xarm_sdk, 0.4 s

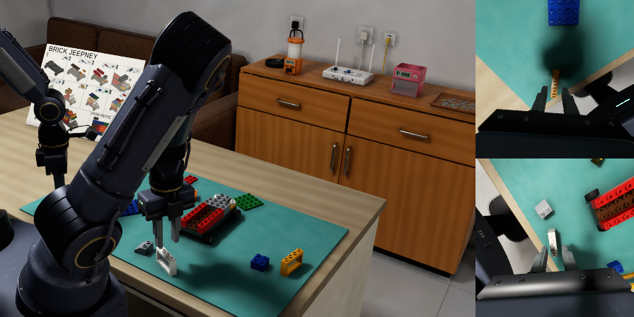R 308 -176 81, 0 0 -100, 92 -38 0, 28. L 312 171 79, 1 0 -100, -65 -76 0, 28. Base. Camera -393 -779 719, 77 47 -43, 54 -84 5
right.set_servo_cartesian([308.3, -175.9, 81.2, -179.9, 0.0, 67.6])
right.set_gripper_position(217)
left.set_servo_cartesian([312.2, 170.8, 78.9, -179.9, -0.3, -40.9])
left.set_gripper_position(219)
base.move(0.0, 0.0, 0.0)

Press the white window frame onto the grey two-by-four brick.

right.set_servo_cartesian([303.1, -176.3, 79.3, -180.0, 0.0, 68.9])
left.set_servo_cartesian([312.4, 170.9, 78.8, -179.9, -0.3, -40.9])
base.move(-0.1, 0.1, 0.0)
